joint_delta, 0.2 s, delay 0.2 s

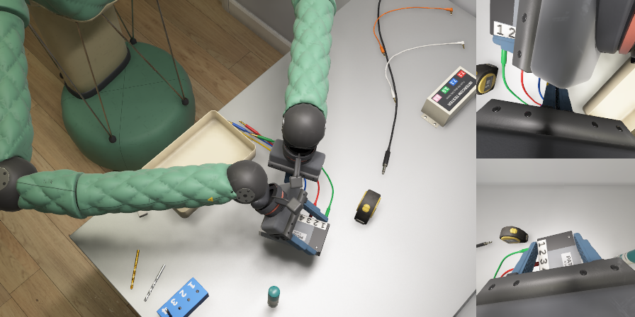R joints 72 45 -69 88 52 -52 -149, 1031 -268 109, 74 21 -64, 28 -96 2, 70. L joints 83 4 -78 64 81 -87 167, 921 -205 101, 6 -18 -98, -95 -31 0, 4. Torso joints 561. Camera 1190 -681 1289, -30 34 -89, 78 63 -3

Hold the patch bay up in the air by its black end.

R499496502507488487530490 L499498503500497511501497
